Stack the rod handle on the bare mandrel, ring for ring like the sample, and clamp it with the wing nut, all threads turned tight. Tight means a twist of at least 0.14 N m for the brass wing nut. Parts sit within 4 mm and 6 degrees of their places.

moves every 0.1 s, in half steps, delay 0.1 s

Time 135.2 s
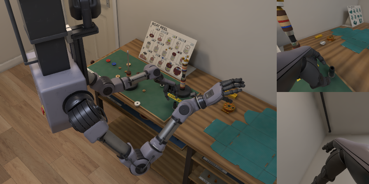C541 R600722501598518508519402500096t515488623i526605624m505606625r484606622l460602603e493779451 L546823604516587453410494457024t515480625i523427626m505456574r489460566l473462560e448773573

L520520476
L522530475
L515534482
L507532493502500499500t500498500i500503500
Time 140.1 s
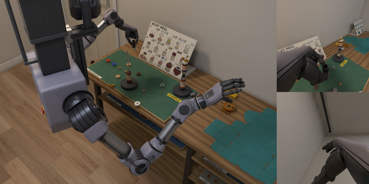C541 R600722501598518509519402500096t515488623i526605624m505606625r484606622l460602603e493779451 L484761668518587455409497458006t515468624i522440626m505455563r488457556l472459551e399748627

L460486491497500502500
L481498484497500502500
L497504485
L503504491
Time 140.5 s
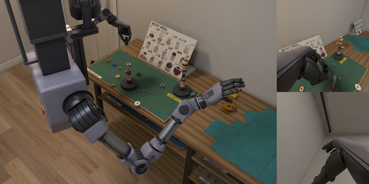C541 R600722501598519509519402500096t515488623i526605624m505606625r484606622l460602603e493779451 L475757668517587454410495457006t515468624i522440626m505455563r488457556l472459551e387742629

L502500496
hold
L500500500
hold
L501502492
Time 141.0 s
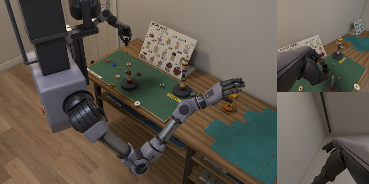C541 R600722501598518508519402500096t515488623i526605624m505606625r484606622l460602603e493779451 L475758666517587454410495457006t515468624i522440626m505455563r488457556l472459551e386742629

L504502485
L505504479501500502500
L506506477
L506504477
